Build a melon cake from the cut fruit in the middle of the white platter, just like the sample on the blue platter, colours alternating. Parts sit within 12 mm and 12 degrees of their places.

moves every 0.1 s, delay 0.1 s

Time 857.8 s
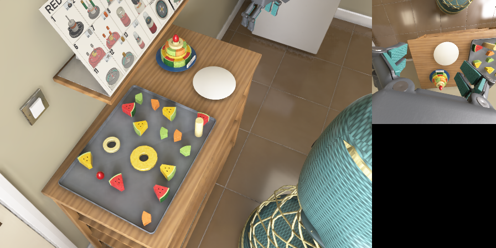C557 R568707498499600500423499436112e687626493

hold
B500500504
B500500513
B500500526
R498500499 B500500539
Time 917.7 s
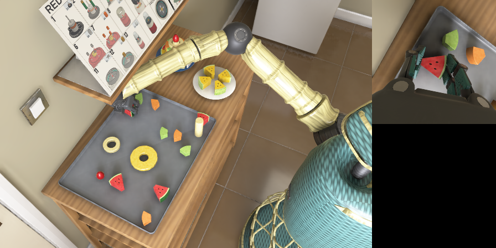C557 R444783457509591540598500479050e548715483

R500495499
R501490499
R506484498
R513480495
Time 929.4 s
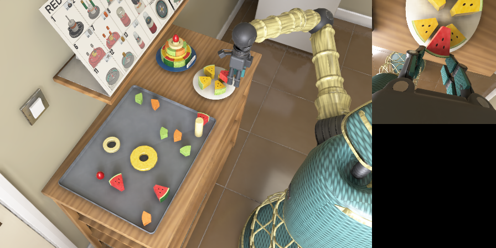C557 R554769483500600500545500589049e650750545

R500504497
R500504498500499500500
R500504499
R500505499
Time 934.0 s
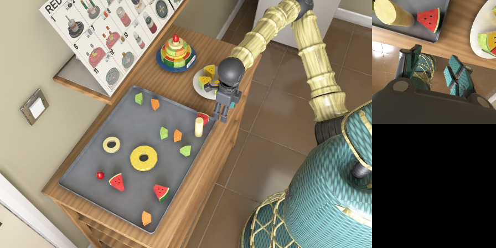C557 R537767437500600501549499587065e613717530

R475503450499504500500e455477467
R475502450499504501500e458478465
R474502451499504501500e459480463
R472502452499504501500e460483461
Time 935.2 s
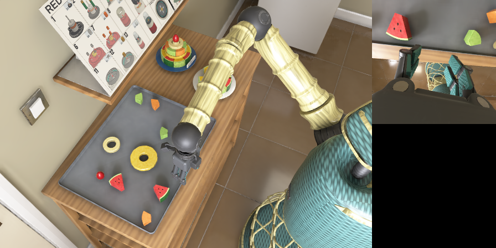C557 R499770376501600501562499579065e559697479

R474504467500501501500e479503466
R480506475500501501500
R487508483499501501500
R493508491499501501500
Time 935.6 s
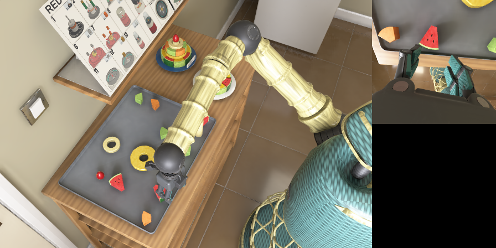C557 R488772361501600501563499577065e549698464

R496505497
hold
hold
hold
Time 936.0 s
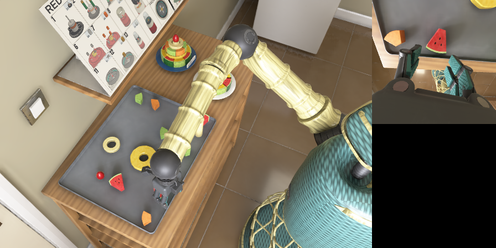C557 R486774359500600500564500577065e547699461

R500500500
hold
hold
Re496507503
Re490518508
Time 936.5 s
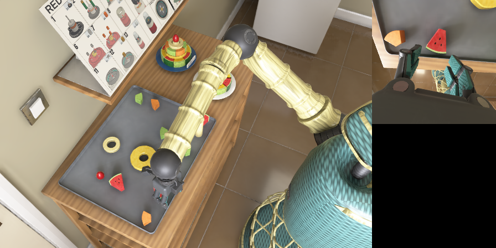C557 R486774359500600500564500577065e547699462

Re486526510
Re485528510
Re485529509
Re486529507
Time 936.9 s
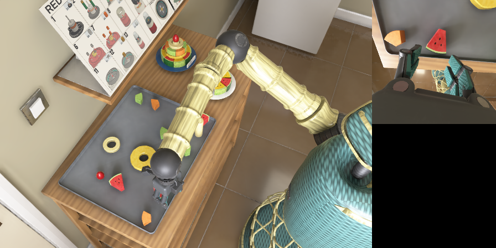C557 R486774359500600500564500577065e542709466

Re486530505
Re486530504
Re487529503
Re491521501
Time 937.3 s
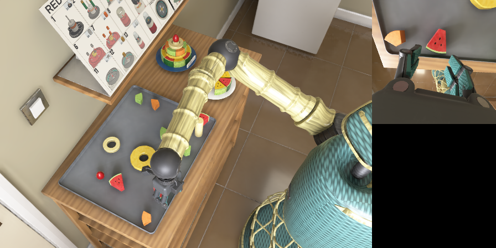C557 R486774359500600500564500577065e536721469

hold
hold
R501503498
R502506498500499500500
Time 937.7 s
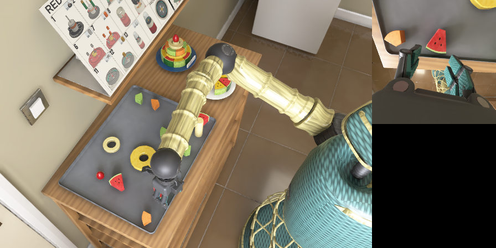C557 R486774359500600500564500577065e534727469

R502509498
R501511499
R500513500
R500513500501500500500
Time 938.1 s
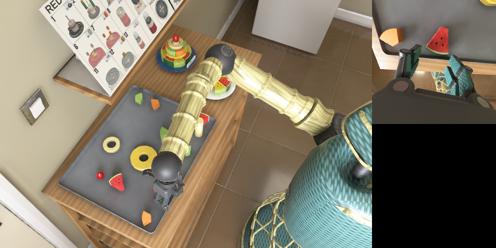C557 R486778358500600500563500577065e534728469

R500510500
R500506500e498506501
R500503500
hold
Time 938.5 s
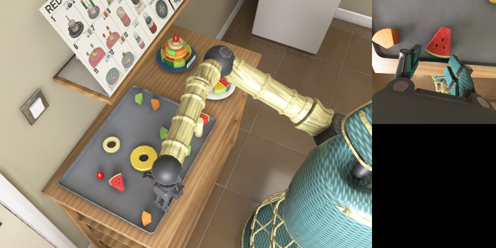C557 R486782358500600501563499577065e533730469

hold
hold
R500500500500500500482
hold
hold
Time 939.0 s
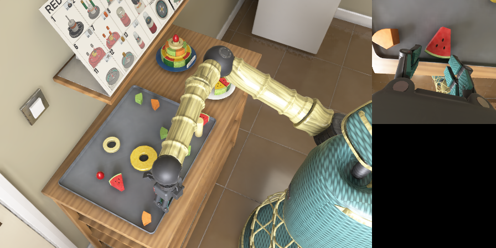C557 R486782358500600501563499577064e533730469

hold
R500499500
R500495500
R500490501
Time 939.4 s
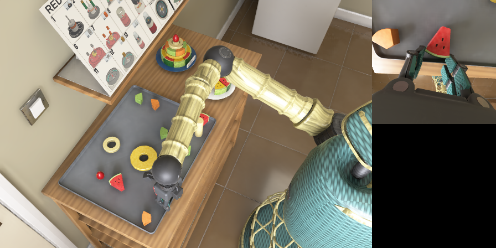C557 R486782358500600501563499577049e533730469

R501481503499501500500
R502473506499503500500e507489505
R505466515500505500500e511486511
R508465524500506500500e516485518
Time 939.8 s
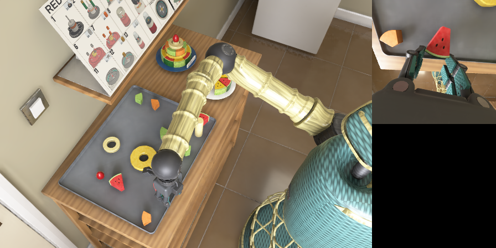C557 R486775360500600500565500576049e535726470

R511467535500508500500e522485528
R513473542500510500500e525489534
R514479547500512500500e528492538
R515484550500514499500e530495540
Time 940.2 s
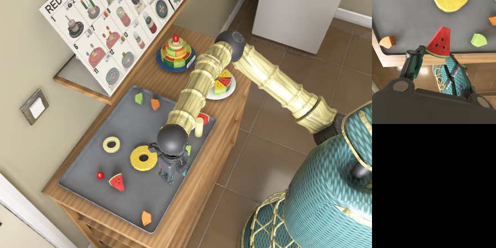C557 R491761374500600499574501568049e544721481

R515488552501516499500e532497540
R516492551501517500500e533499539
R516494551501519500500e535501539
R516494553500520500500e537501538
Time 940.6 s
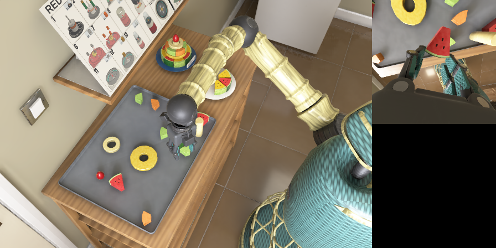C557 R498756395500600499587501549049e558719499

R516495552500520499500e538503536
R516495552501519499500e538504533
R515494551501519499500e543496529
R516494552501520500500e548491527
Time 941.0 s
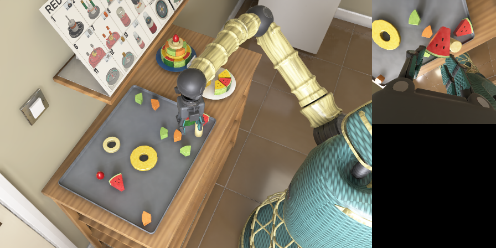C557 R506753418500600499598500522049e575721514

R516495551501520500500
R516497551501519500500
R515501552501518499500e538514525
R516503552500517499500e537518524
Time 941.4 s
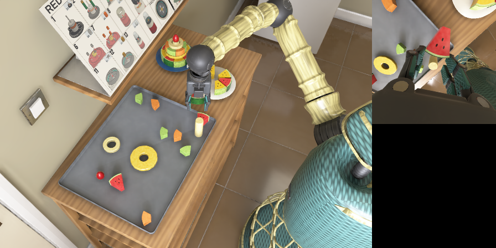C557 R513752440500600499600500492049e595720525

R515508550500516500500e537520523
R514513548501514500500e535521521
R512520540501511499500e529522517
R510526531501510499500
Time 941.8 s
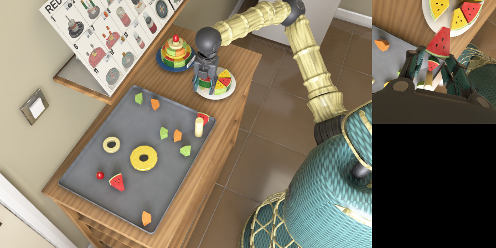C557 R520755462500600499595500469049e612729535

R506526519501508500500
R503523511501506500500
R501516504501504500500
R500510501501503500500
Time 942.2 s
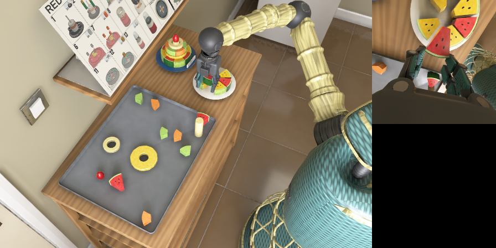C557 R523766472500600499590500457049e620736539

R500504500
R500501499
hold
hold
hold
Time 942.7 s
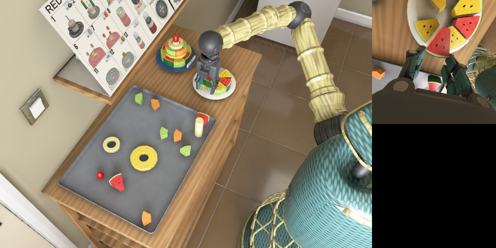C557 R523769473500600500589500455049e621737540

R500500499
R500502497
R499504497
R499504498
R500505499
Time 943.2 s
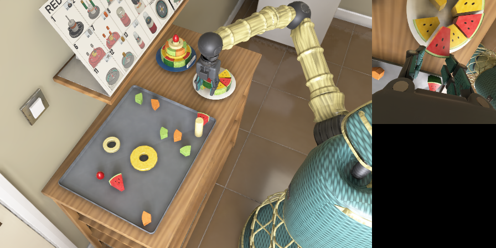C557 R523770472500600500589500455049e620737540

R501505499
R500505499
R500504500
R500505500
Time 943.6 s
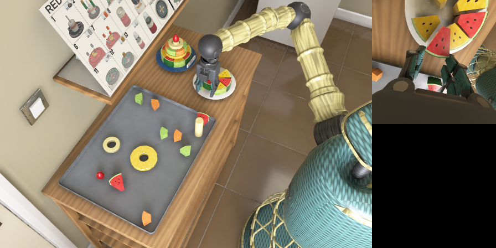C557 R523772472500600500589500455049e620738540

R500505500
R500505499
R500505499
R500505499e499506502
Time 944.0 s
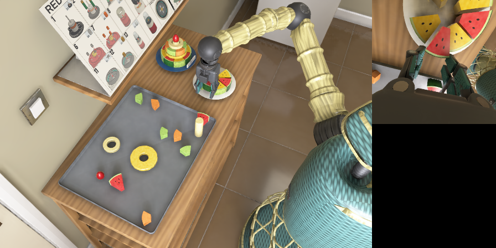C557 R523775472500600500589500455049e620739540

R500505499
R500505500
R500504499
R500504499
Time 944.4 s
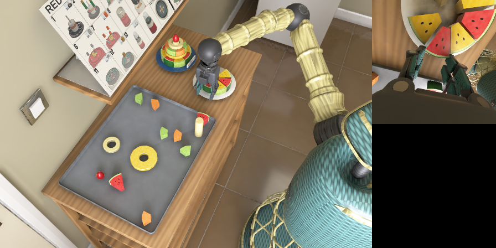C557 R523777472500600500589500455049e620740541

R500505499
R500505500
R500505500
R500505499
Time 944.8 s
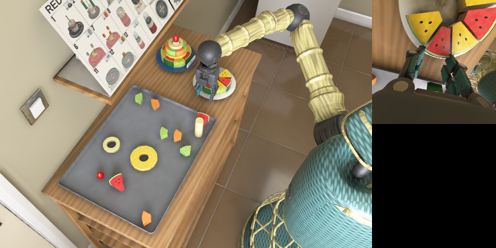C557 R523779472500600500589500455049e620741541

R501505499
R500499499
R500499500
hold
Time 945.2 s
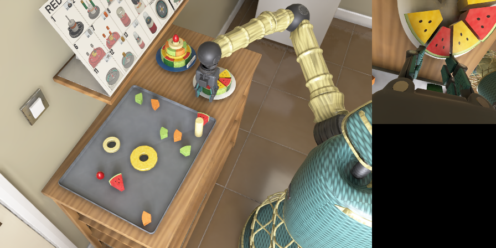C557 R523780472500600500589500455049e620741541

hold
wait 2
R500499499500500500516
hold
hold
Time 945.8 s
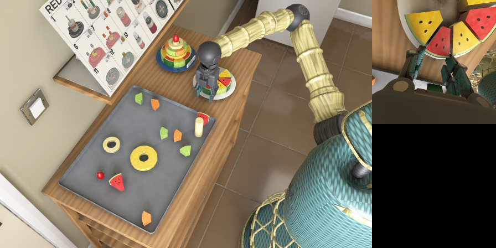C557 R523780472500600500589500455049e620741541

hold
hold
R501498499
R501494499
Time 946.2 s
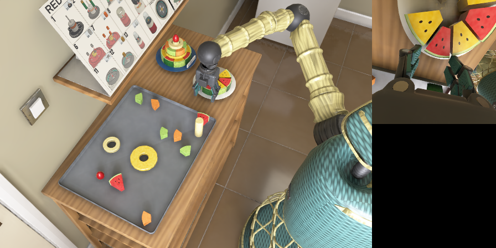C557 R523780472500600500589500455065e620741541

R500487499
R500480498
R500477494500499500500
R500477489
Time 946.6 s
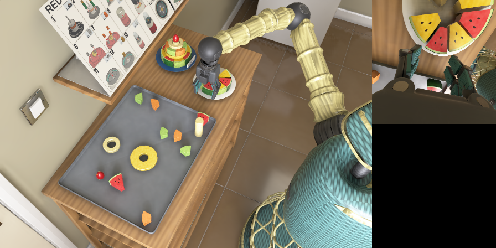C557 R523775472500600500589500455065e620739540

R499483483500499500500
R499491476500498500500e485491493
R498499470e481492492
R498507467500498500500e480492491
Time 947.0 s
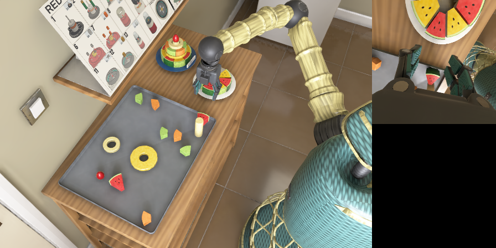C557 R523768463500600500590500457065e616734538

R499510470500498500500e482493492
R500512476500498500500
R499511484
R500508492499499500500
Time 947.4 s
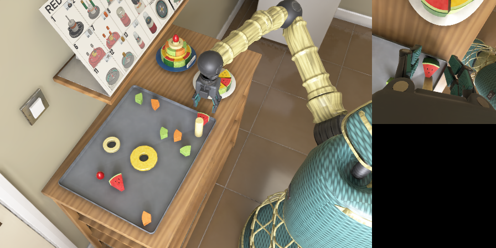C557 R522772451500600501592500460065e608731535

R501505497
hold
hold
hold
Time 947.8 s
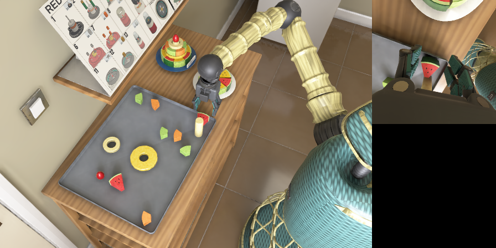C557 R522774450500600500592500460065e607731535

hold
R498502500
R497505501
R498508501
R499511500
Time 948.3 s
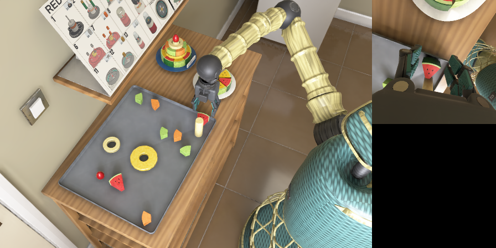C557 R521776450500600500592500460065e607732535

R500512500
R500512500
R500509500
R500506499
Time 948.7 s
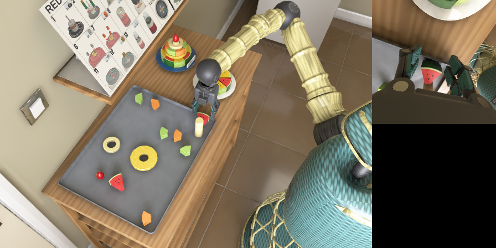C557 R521781451500600500592500460065e607733535

R500503499
hold
hold
R500500500501500500482
hold
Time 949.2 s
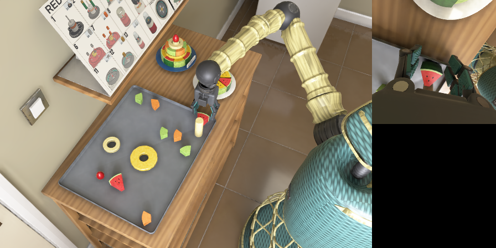C557 R521782451500600500592500460065e607734535

hold
hold
R501499499
R501496499e500502501
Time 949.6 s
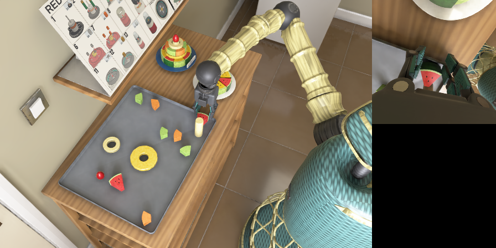C557 R521782451500600501592500460050e607733535

R500491500e499501500
R500483503
R502476507
R506474515
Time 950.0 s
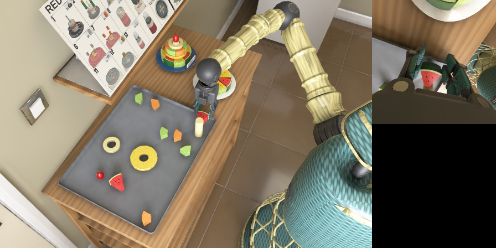C557 R521778451500600501592500460049e607733535

R509475524500501500500
R512480535e527509511
R515484542500501500500e532515513
R516491547e535518513
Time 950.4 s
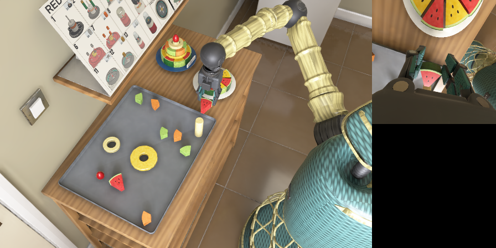C557 R525768461500600500592500460049e616734538

R517495548500502499500e535519512
R517498548e534521511
R516499548501501500500e532521509
R516499548501502500500e531521508
